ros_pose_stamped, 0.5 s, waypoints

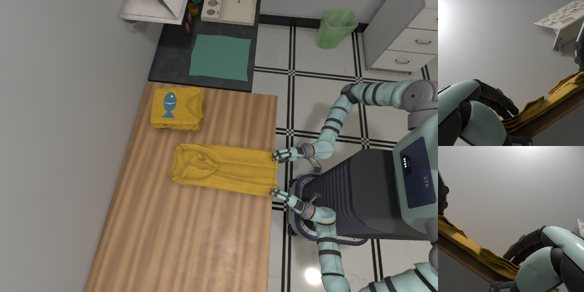R 479 -71 -3, 79 34 -51, 55 0 84, 30, tips 13 18 104, 18 61 105, 4 61 105. L 479 63 -2, 79 -35 -51, -54 0 -84, 31, tips 13 -18 104, 18 -61 105, 4 -61 105. Base. Camera 674 240 901, 5 -35 -93, -99 -13 0
right_pose: {position: {x: 0.4793, y: -0.0710, z: -0.0025}, orientation: {x: 0.553, y: 0.671, z: 0.439, w: 0.225}}
right_gripper: {position: 0.0300}
right_thumb: {thumb_x: 0.0128, thumb_y: 0.0183, thumb_z: 0.1044}
right_index: {index_x: 0.0177, index_y: 0.0606, index_z: 0.1053}
right_middle: {middle_x: 0.0035, middle_y: 0.0612, middle_z: 0.1050}
left_pose: {position: {x: 0.4790, y: 0.0628, z: -0.0023}, orientation: {x: -0.549, y: 0.672, z: -0.444, w: 0.224}}
left_gripper: {position: 0.0305}
left_thumb: {thumb_x: 0.0128, thumb_y: -0.0176, thumb_z: 0.1043}
left_index: {index_x: 0.0179, index_y: -0.0607, index_z: 0.1050}
left_middle: {middle_x: 0.0039, middle_y: -0.0607, middle_z: 0.1050}
base: {forward: 0.0000, left: 0.0000, turn_left: 0.000}

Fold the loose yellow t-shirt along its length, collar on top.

right_pose: {position: {x: 0.4791, y: -0.0713, z: -0.0019}, orientation: {x: 0.553, y: 0.671, z: 0.439, w: 0.225}}
right_gripper: {position: 0.0190}
right_thumb: {thumb_x: 0.0128, thumb_y: 0.0243, thumb_z: 0.1045}
right_index: {index_x: 0.0177, index_y: 0.0536, index_z: 0.1054}
right_middle: {middle_x: 0.0035, middle_y: 0.0549, middle_z: 0.1051}
left_pose: {position: {x: 0.4786, y: 0.0629, z: -0.0016}, orientation: {x: -0.549, y: 0.672, z: -0.444, w: 0.225}}
left_gripper: {position: 0.0206}
left_thumb: {thumb_x: 0.0129, thumb_y: -0.0230, thumb_z: 0.1043}
left_index: {index_x: 0.0179, index_y: -0.0551, index_z: 0.1050}
left_middle: {middle_x: 0.0034, middle_y: -0.0544, middle_z: 0.1052}
base: {forward: 0.0000, left: -0.0001, turn_left: 0.000}
